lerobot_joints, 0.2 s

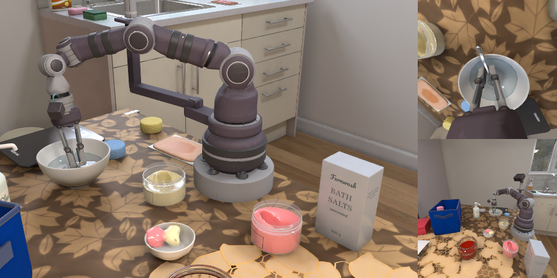R joints 44 65 -9 49 -49 70 104, 254 -198 74, -3 21 -98, 95 -30 -9, 6. Camera 645 576 492, -64 -65 -41, -71 70 1
{"j1.pos": 44.3, "j2.pos": 64.9, "j3.pos": -9.4, "j4.pos": 49.4, "j5.pos": -48.6, "j6.pos": 70.0, "j7.pos": 104.3, "grip.pos": 7}

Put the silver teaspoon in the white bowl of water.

{"j1.pos": 43.7, "j2.pos": 64.7, "j3.pos": -10.9, "j4.pos": 50.4, "j5.pos": -48.9, "j6.pos": 68.5, "j7.pos": 104.1, "grip.pos": 22}
